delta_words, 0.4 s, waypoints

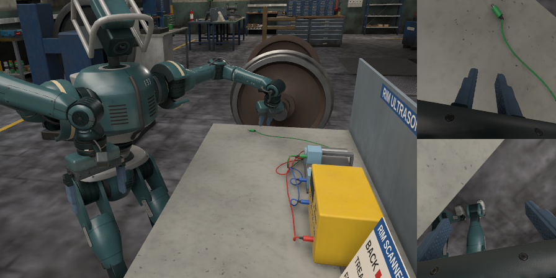R -266 430 702, 0 100 0, -71 0 -71, 110. L 244 530 1480, -12 88 46, 97 1 24, 27. Base. Camera 633, -1 38 93, 100 2 0

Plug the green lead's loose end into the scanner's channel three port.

R right 0 L left 10 down 12 away 67 ccw 25 B500500500
